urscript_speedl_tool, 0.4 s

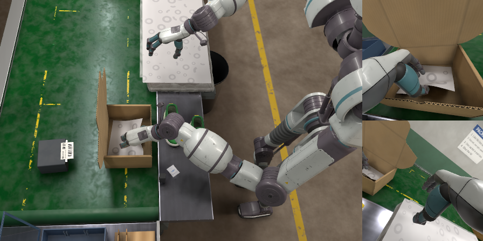R 27 1255 1100, -22 98 -1, -97 -22 -5, 92, tips 22 2 153, 30 114 155, 6 114 154. L -86 1425 759, -18 92 34, 90 2 43, 40, tips 21 -28 153, 30 -88 155, 6 -88 154. Base. Camera 1480, 7 85 52, 100 -8 0

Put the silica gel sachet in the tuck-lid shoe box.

speedl(in_tool([0.000, 0.000, 0.000, 0.00, 0.00, 0.00]), a=5) # right
rq_move(57) # right
set_thumb([0.000, 0.000, 0.000]) # right
set_index([0.000, 0.000, 0.000]) # right
set_middle([0.000, 0.000, 0.000]) # right
speedl(in_tool([0.009, 0.001, -0.028, 0.00, -0.03, 0.00]), a=5) # left
rq_move(168) # left
set_thumb([0.000, 0.000, 0.000]) # left
set_index([0.000, -0.003, 0.000]) # left
set_middle([0.000, -0.002, 0.000]) # left
set_base([0.000, 0.000, 0.000])
